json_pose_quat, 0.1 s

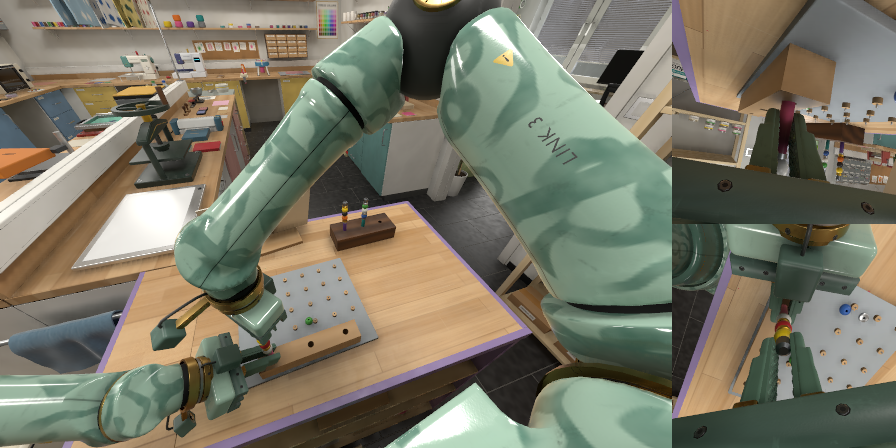R 345 10 163, 1 0 -100, 84 54 1, 13. L 345 9 64, 14 -81 -56, 99 17 0, 10. Base. Head -25 41. Camera 136 -36 552, 69 -32 -65, -43 -90 0
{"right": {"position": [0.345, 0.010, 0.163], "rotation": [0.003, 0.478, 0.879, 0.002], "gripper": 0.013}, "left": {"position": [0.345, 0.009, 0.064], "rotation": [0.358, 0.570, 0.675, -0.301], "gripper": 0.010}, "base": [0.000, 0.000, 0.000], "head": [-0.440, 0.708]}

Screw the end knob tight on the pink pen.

{"right": {"position": [0.344, 0.011, 0.165], "rotation": [0.001, 0.477, 0.879, 0.004], "gripper": 0.000}, "left": {"position": [0.345, 0.008, 0.063], "rotation": [0.354, 0.571, 0.678, -0.299], "gripper": 0.000}}
